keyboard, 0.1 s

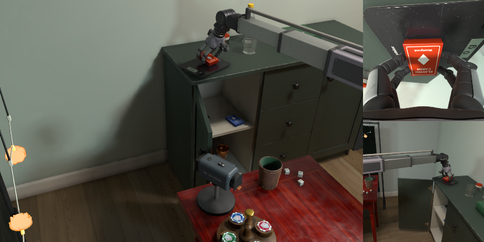R 125 765 1717, -28 90 33, -76 0 -65, 61, tips 19 -38 146, 18 39 146, -18 39 146, -18 -38 146. Camera 1638, 0 56 83, 100 1 0

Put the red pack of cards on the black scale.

> f4 k2 l2 x15
